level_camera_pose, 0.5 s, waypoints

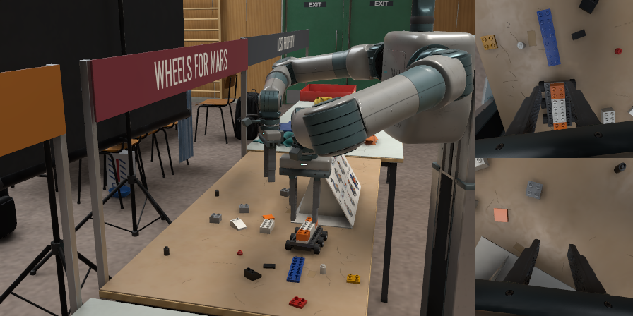R 105 521 1716, 0 100 0, -15 0 99, 51. L 173 510 1303, 0 100 1, -96 0 28, 45. Base. Camera 623, 0 26 97, 100 1 0
R526630679500600500485500599051 L543628576500600501404500528045 B500500500

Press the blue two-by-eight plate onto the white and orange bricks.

L537642554500600500403500523045
